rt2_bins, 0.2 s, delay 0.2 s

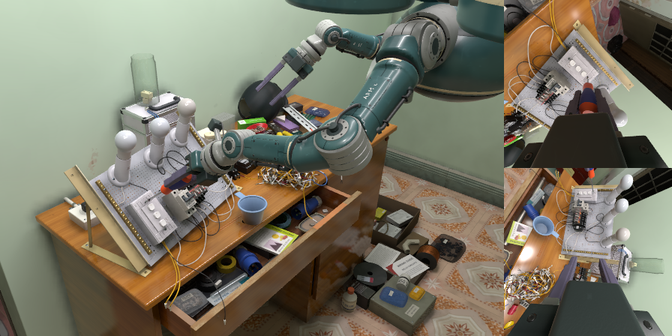R 439 96 431, 43 57 -69, 75 19 63, 42. L 402 466 335, 75 15 -64, 25 84 48, 25. Camera -317 1025 909, 56 -65 -51, -75 -66 0

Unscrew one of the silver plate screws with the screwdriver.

0 128 128 128 128 128 128 120 128 127 128 61 126 189 255
